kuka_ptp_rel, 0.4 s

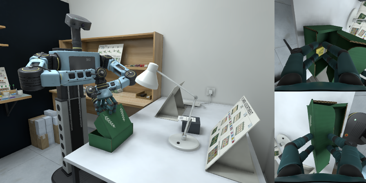R joints 75 33 -85 115 63 -86 -113, 443 -54 921, 26 6 -96, -94 -23 -26, 34, tips 19 -25 130, 19 26 130, -19 26 131, -19 -25 130. L joints 68 11 -116 121 19 -104 -46, 356 14 838, 70 8 -71, 68 24 69, 8, tips 19 12 131, 19 -12 131, -19 -12 131, -19 13 131. Torso joints 703. Base. Camera 1084 -568 1212, -63 75 -21, 77 64 1

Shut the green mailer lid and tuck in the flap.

R: PTP_REL {A1 0.02, A2 0.05, A3 0.05, A4 0.01, A5 0.06, A6 -0.01, A7 -0.05}
R: GRIP(19.5)
L: PTP_REL {A1 2.53, A2 -12.43, A3 -11.37, A4 -8.77, A5 0.86, A6 -8.18, A7 7.63}
L: GRIP(0.0)
L: SET_thumb({thumb_x 0.0, thumb_y -5.8, thumb_z 0.0})
L: SET_index({index_x 0.0, index_y 6.1, index_z 0.0})
L: SET_middle({middle_x 0.0, middle_y 6.1, middle_z 0.0})
L: SET_ring({ring_x 0.0, ring_y -6.7, ring_z 0.0})
